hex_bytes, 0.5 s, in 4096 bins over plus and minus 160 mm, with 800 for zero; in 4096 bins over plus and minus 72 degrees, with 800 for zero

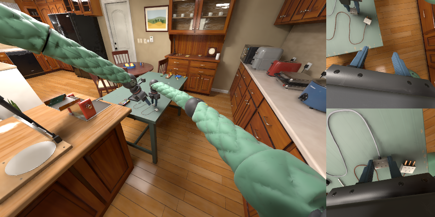R -86 599 915, -4 100 -4, 79 0 -62, 35. L -122 420 672, 36 88 32, 68 -1 -74, 62. Camera 1423, 0 58 81, 100 0 0

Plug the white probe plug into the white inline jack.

92BA1784D8188058D4FF4AAD48ECF182F84E7B7705
